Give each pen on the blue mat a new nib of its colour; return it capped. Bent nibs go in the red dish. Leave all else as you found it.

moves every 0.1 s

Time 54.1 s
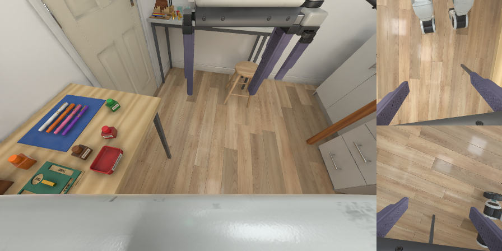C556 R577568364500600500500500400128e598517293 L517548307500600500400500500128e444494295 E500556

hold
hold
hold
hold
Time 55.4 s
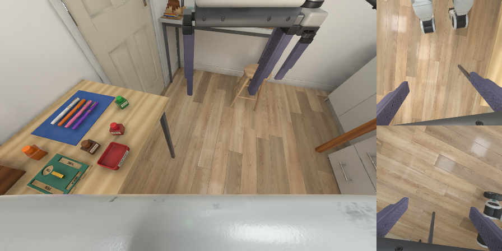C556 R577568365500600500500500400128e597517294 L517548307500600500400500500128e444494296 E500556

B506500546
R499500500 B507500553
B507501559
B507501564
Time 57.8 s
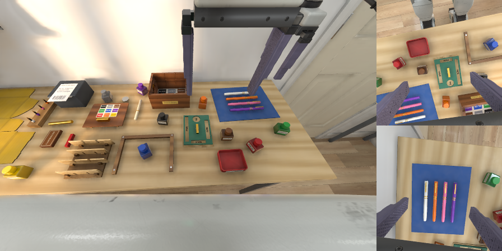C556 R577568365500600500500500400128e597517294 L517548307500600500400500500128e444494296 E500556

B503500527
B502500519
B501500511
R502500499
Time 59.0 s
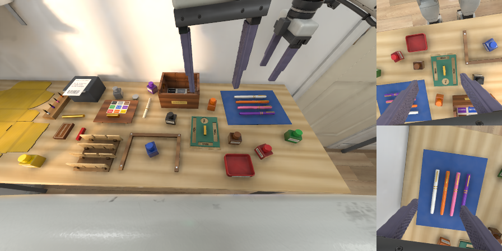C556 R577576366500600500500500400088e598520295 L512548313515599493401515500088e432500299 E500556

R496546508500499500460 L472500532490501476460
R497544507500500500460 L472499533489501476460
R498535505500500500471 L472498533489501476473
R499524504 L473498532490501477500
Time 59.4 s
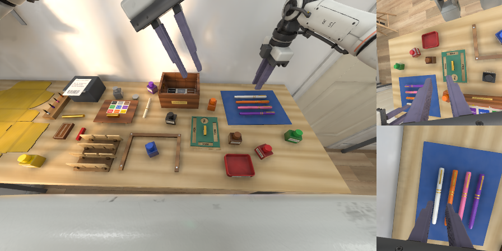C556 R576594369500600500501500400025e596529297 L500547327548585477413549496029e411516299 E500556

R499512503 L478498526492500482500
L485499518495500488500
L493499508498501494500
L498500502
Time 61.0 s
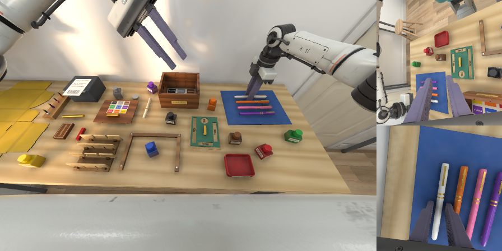C556 R574611369500600500501500400025e594537297 L493547336564571470424565492029e407525299 E500556

R500500500
R500500500500500500475
hold
hold
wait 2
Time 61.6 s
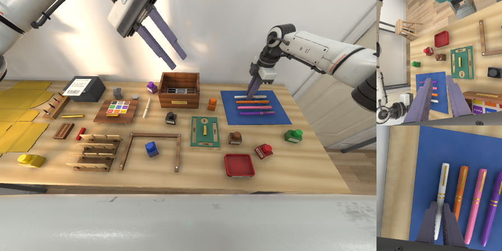C556 R574611369500600500501500400013e594537297 L493547336564571470424565492029e407525299 E500556

hold
R500499500
R500490500 L499498501499500500500
R500479500500499500500
R497469498501495500500 L505503498
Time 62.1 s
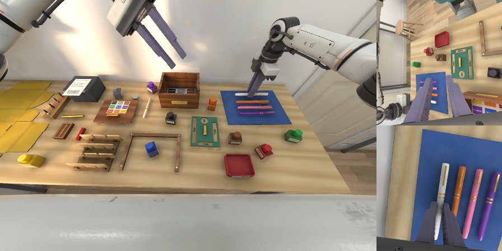C556 R574606369500600500502500400012e595535297 L492546336564571470424565491029e408524299 E500556

R492465495503490501500 L510510495
R482471488507478503500 L508509496
R472479482509466505500
R467483478511460506500
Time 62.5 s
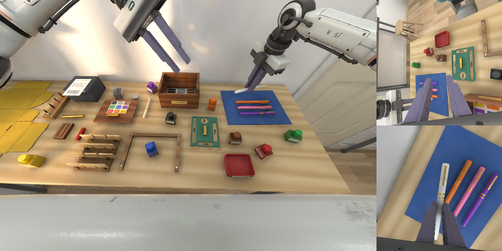C556 R565593363493599511540512409012e604530292 L495549335564571470424565492029e408526299 E500556

R465485478511458507500
R465486477511457507500
R464486476511457507500
R464485475512458506500e513500487
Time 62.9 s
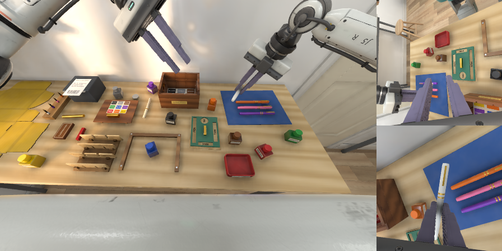C556 R551587354477596517580529448012e613531284 L495549335564571470424565492029e408526299 E500556

R465485475513459505500
R465485477517460503500
R466485478522462501500
R466484478525464500500
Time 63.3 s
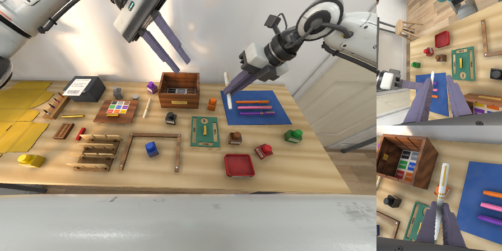C556 R534580343460588525591536519012e618532279 L495549335564571470424565492029e408526299 E500556

R466483477526465500500
R466484477526464500500
R466485477525465500500
R468485478523468500500
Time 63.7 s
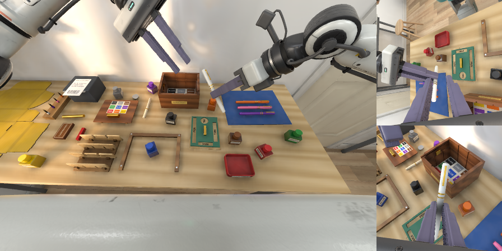C556 R519573333445577532566517573012e621534275 L495549335564571470424565492029e408526299 E500556

R473487480520471500500
R480490485515478500500e502500498
R487494490510486500500
R493497495505493500500
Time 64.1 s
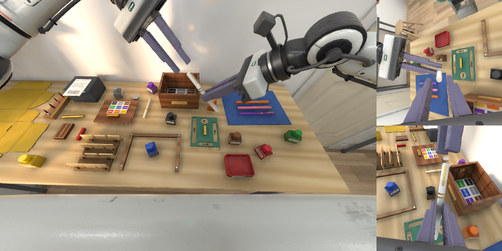C556 R512570327436571530544501590012e621535274 L495549335564571470424565492029e408526299 E500556

hold
hold
hold
L504504497
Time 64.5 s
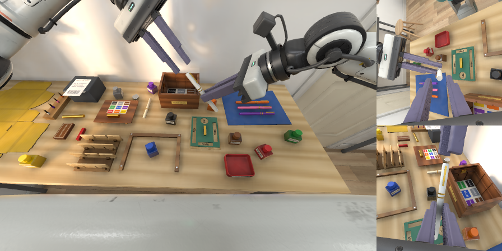C556 R511569327436571530542500591012e621535275 L495550335564571470424565492029e408526299 E500556

L507509494501499500500
L510512494
L511512494
L511512495e500502500
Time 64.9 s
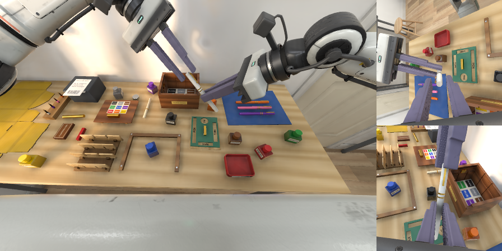C556 R511569327436571530542500591012e621535275 L499554332564571471424565491029e407529299 E500556

L509510496
L505505498
L502502499
hold
hold
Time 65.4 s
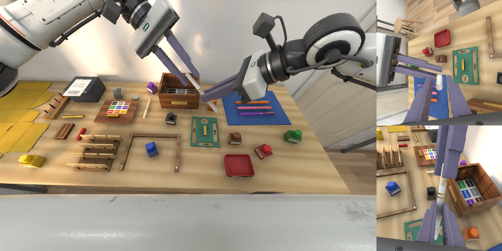C556 R511570327436571530542500591012e621535275 L502557331564571471424565491029e407529299 E500556

L500500500500500500471
hold
hold
hold
L499500500
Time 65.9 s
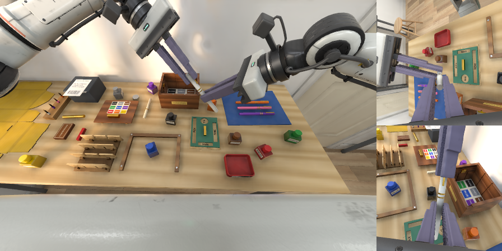C556 R511570327436571530542500591012e621535275 L502557331564571471424565491015e407529299 E500556

hold
L499500500492492504500
L500500500478476510500
L500500500468465515500
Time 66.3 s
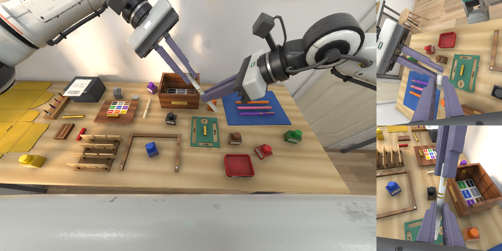C556 R511570327436571529542500591012e621535275 L502557331564571471424552461015e407528299 E500556

L499500500465461516500
L499500500465461516500
L499500499465461516500
L500500500464461517500e500483497
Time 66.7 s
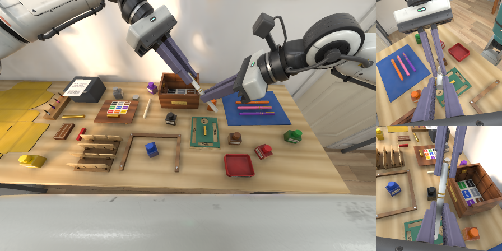C556 R511570327436571530542500591012e621535275 L502557331565571471452508413015e406524298 E500556

L500500499464461516500
L500499499465461516500
L499499499464461516500
L500500499464461516500
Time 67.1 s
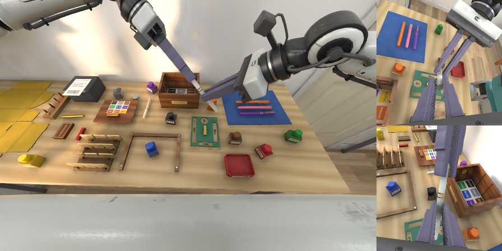C556 R511569327436571530542500591012e621535275 L502557331565571471520448417015e406517297 E500556

L500500499464462516500
L500499499464462516500e504483497
L500499499464461516500
L501499499465461516500
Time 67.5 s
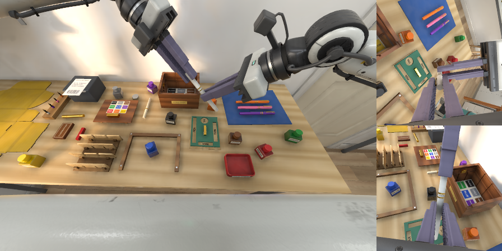C556 R511569327436571530542500591012e621535275 L501556331565571471564429469015e407510296 E500556

L501499499464462516500
L501499499464462516500
L500499499464461516500
L500499499465461516500e506482495
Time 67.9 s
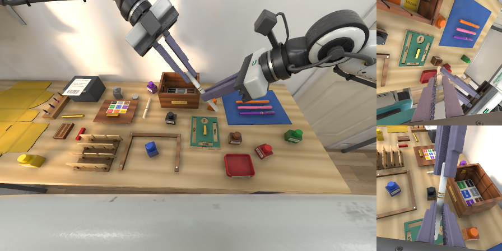C556 R511569327436571530542500591012e621535274 L501556331564571471572457555015e409504294 E500556

L500500499465461516500
L501500500464461516500
L501500500464461516500
L500499500465461516500
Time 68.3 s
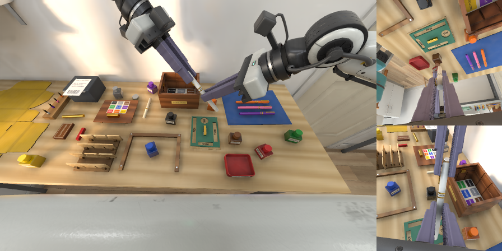C556 R512569327436571530542500591012e621535274 L502557331564571471536506593015e412497292 E500556

L500499500465461516500e503493497
L500500500473470512500e499501500
L500500500487485506500
L500500500
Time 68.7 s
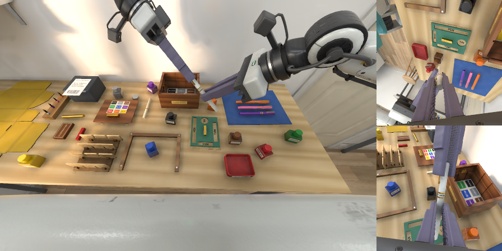C556 R511569327436571530542500591012e621535274 L501556331564571471492544590015e413495292 E500556

hold
hold
L500500501500500499514
hold
L500500500500500500500
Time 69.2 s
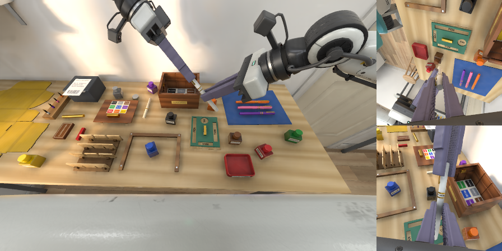C556 R511569327436571530542500591012e621535275 L501556331564571471492544589021e413496292 E500556

L500500500
hold
hold
L500500500508509496500
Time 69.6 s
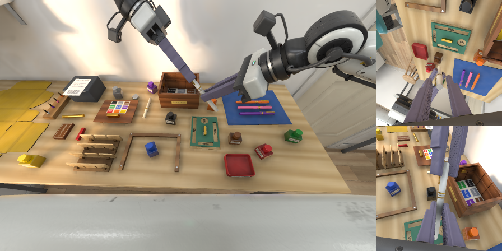C556 R511569327436571530542500591012e621535275 L502556331564571471494543590029e413495292 E500556

L500500500522525490500
L500500500532535486500
L500501500535538484500
L500500500535539483500
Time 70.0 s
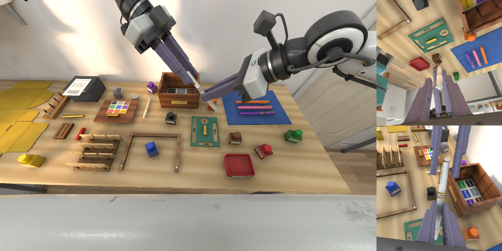C556 R511569327436571530542500591012e621535275 L502556331564571471546495588029e410501294 E500556

L500500500536539484500
L500500500536539484500
L500500500535539484500
L500500501535539484500
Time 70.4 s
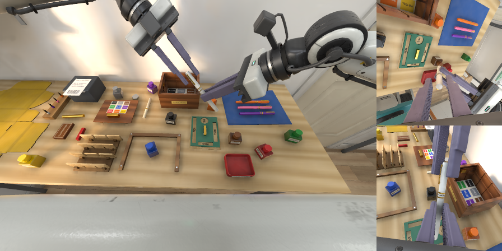C556 R511569327436571530542500591012e621535275 L501556331564571471577445533029e407508295 E500556

L500500500535539484500
L500500500535539484500e497512502
L500500499535539484500
L500500499535539483500
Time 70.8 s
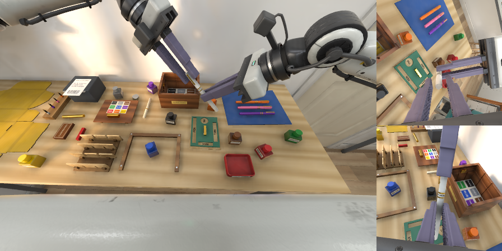C556 R511569327436571530542500591012e621535275 L502556331564571471557431456029e406514297 E500556

L500500500535539483500
L500500500535539484500
L500500500536539484500
L500500500536539484500e500511502
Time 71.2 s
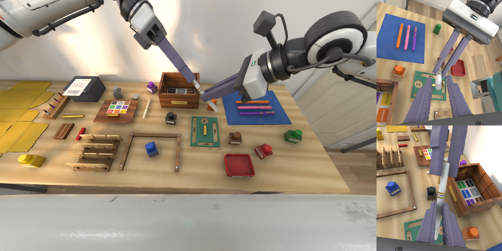C556 R511569327436571530542500591012e621535275 L501556331564571471500463407029e406521298 E500556

L500500500535539484500
L501500500535539484500
L500501500535539484500
L500500500535539484500
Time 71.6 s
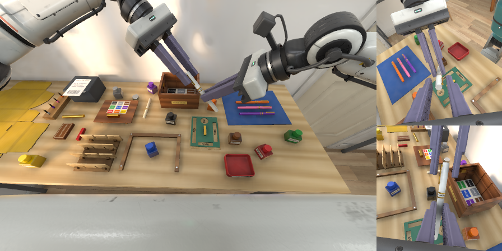C556 R511569327436571530542500591012e621535275 L501557331564571471444518420029e406527299 E500556

L500500500535539484500
L500500500536539484500e503509502
L500500500536539484500
L501500499527531488500
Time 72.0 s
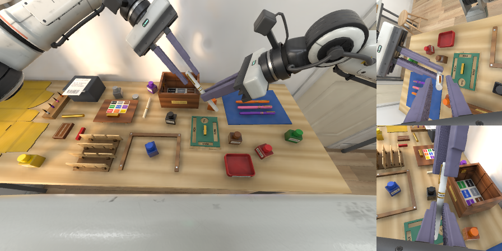C556 R511569327436571530542500591012e621535275 L501556331565571471424562482029e407531300 E500556

L500500500513515495500
L500500500
hold
L500500500500500500500
hold
hold
L500500500500500500471
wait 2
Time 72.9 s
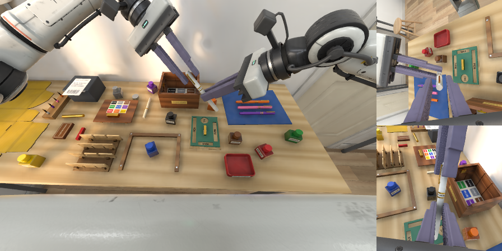C556 R511569327436571530542500591012e621535275 L502556331564571471424565492029e408532300 E500556

hold
hold
hold
hold
hold
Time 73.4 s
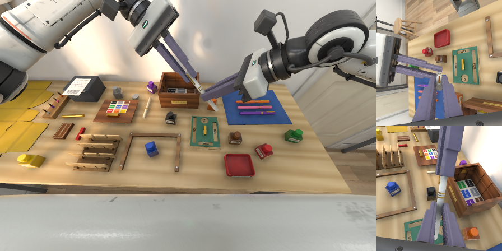C556 R511569327436571530542500591012e621535275 L502556331564571471424565492013e408532300 E500556

L500500500492491503500
L500500500478475510500
L500500500468465515500e497488498
L500499500465462516500
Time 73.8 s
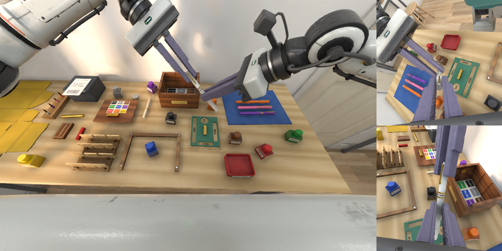C556 R511569327436571530542500591012e621535275 L502556331564571471428542444013e407529300 E500556

L499500500465461516500
L499500500465461516500
L499499500464461516500
L500499500464461516500e499484498
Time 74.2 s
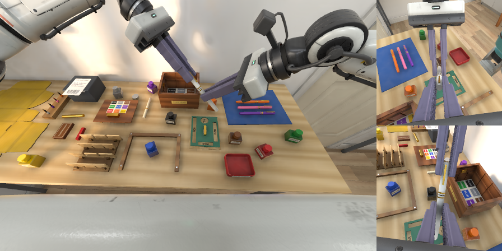C556 R511569327436571530542500591012e621535275 L501556331564571471472486405013e407525299 E500556

L499499500465461516500
L499499500465461516500
L499500500464461516500
L499499500464461516500
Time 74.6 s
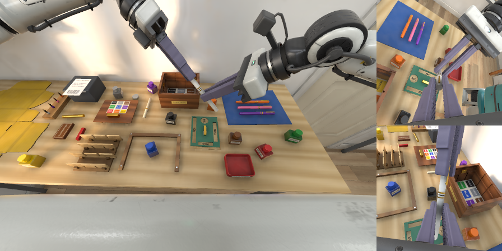C556 R511569327436571530542500591012e621535275 L501556331565571471534439428013e406519298 E500556

L499499500464461517500
L499499499465461516500
L499499499465461516500
L499499500464461516500e503482496
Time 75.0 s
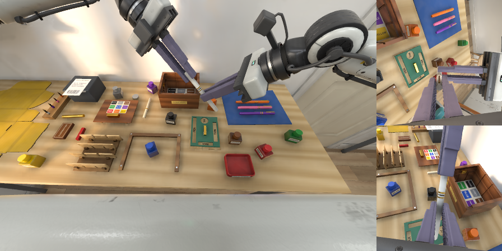C556 R511569327436571530541499591012e621535275 L501556331565571471574432499013e406513296 E500556

L500499500464461516500
L500498500465461516500
L499498499465462516500
L499499499464462516500
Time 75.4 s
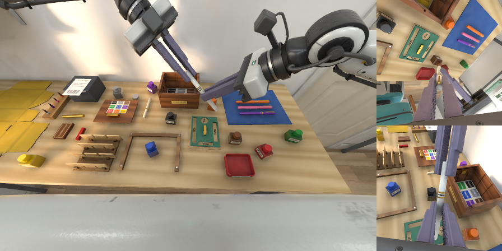C556 R511568327435570530541499591012e621535275 L501556331564571471569463562013e408506295 E500556

L499499500464461516500
L499498500464461516500
L499498500464461516500
L500498500465461516500e510481495
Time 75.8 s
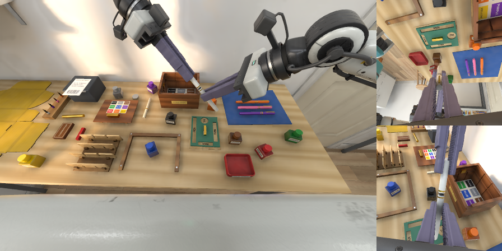C556 R511569327436571530542500591012e621535275 L501555331565571471513527595013e410500293 E500556

L500499500473470513500
L500500499487486506500
hold
L500500500
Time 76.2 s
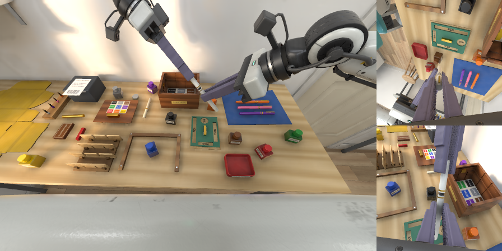C556 R511569327436571530542500591012e622535274 L501555331564571471492544590013e412496292 E500556

hold
L497496502
L490488505
L483481508500500500500
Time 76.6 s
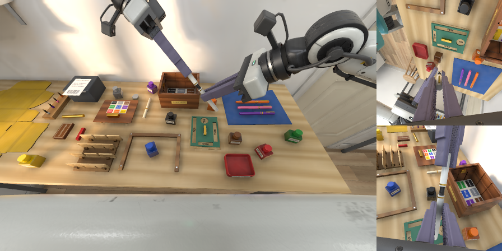C556 R511569327436571530542500591012e621535275 L499553332564571471492544590013e412496291 E500556

L478476510
L474484509502504503500
L469500505508511507500
L468521500514519512500
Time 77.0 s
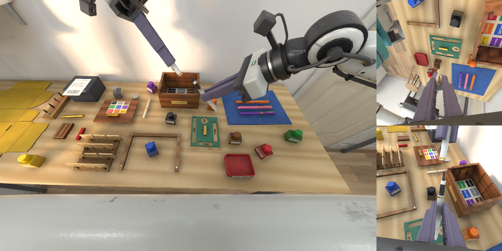C556 R511569327436571530542500591012e621535275 L488547336559575471497539592013e411494290 E500556

L469540495518525516500e500500500
L471552493520528519500
L471555494522528519500
L471553494521528518500e494496495
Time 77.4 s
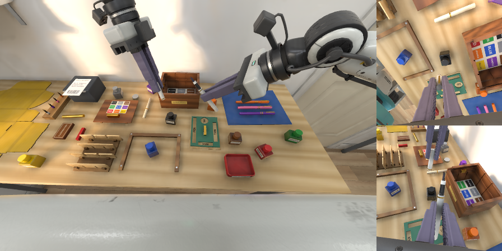C556 R511569327436571530542500591012e621535275 L473571333522596481533511594013e411493289 E500556

L472551495520527517500e493501497
L478551498517522514500e495506501
L486551499511514509500e496516508
L493546500506507505500e498520511
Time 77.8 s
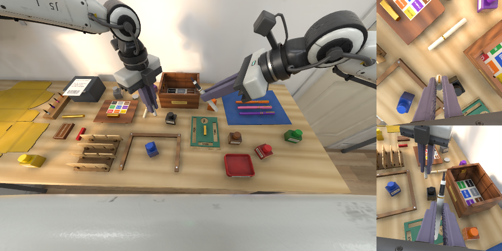C556 R511569327436571530542500591012e621535275 L465593332501600499558500582013e408497290 E500556

L498536500e499520510
L500524500e498517507
L500515500500500500500e497512504
L500508500e498509503
